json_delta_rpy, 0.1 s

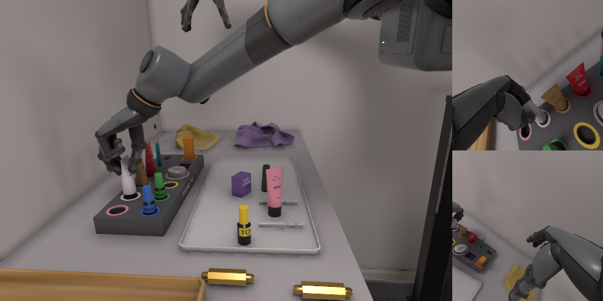R 603 -69 1176, 0 0 -100, 100 0 0, 96, tips 17 -13 122, 29 106 123, 6 107 125, -18 107 121. L 726 268 885, 2 1 -100, -100 2 -2, 9, tips 17 -35 123, 25 -61 124, 6 -59 124, -14 -42 56. Camera 428 842 1108, 14 -94 -31, -99 -13 -4

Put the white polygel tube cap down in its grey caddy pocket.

{"left": {"position": {"x": 0.3, "y": 0.1, "z": -2.6}, "grip": 0.00}}
